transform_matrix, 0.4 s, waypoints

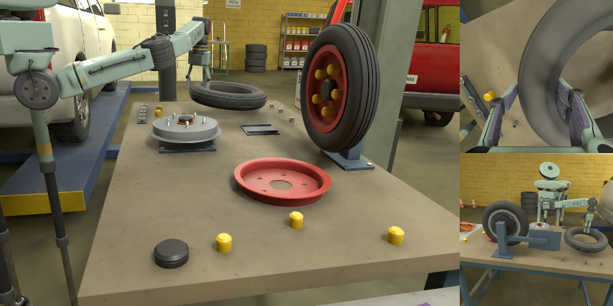R 559 555 106, -5 0 -100, 100 1 -5, 67. Base. Camera 885 -872 357, -12 93 -35, 99 14 3
matrix: -0.007 0.999 -0.053 0.559 1.000 0.007 -0.004 0.555 -0.004 -0.053 -0.999 0.106; gripper: 0.067
base: 0.000 0.000 0.000

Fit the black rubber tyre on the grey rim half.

matrix: 0.106 0.994 0.013 0.549 0.994 -0.106 0.003 0.486 0.005 0.012 -1.000 0.153; gripper: 0.054
